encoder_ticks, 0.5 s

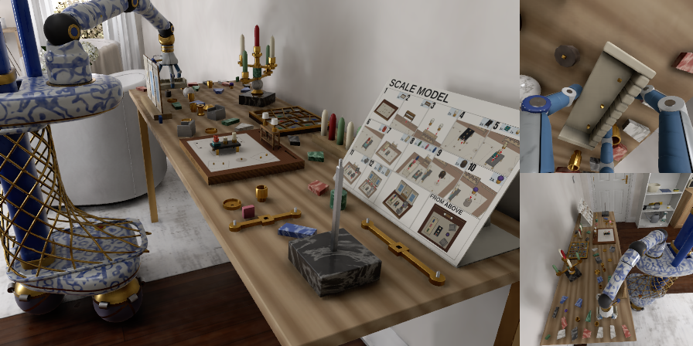R joints -42 69 9 52 -11 60 -38, 500 430 806, 0 0 -100, 1 100 0, 75, tips 0 -47 147, 38 23 147, -38 23 147. Torso joints 538. Base. Camera 87 -1626 1231, 36 84 -40, 92 -40 0
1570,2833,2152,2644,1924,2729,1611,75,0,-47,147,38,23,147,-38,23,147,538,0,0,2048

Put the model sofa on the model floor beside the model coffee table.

1622,2688,2160,2819,1926,2702,1588,60,0,-42,146,37,19,146,-36,19,146,538,0,0,2048
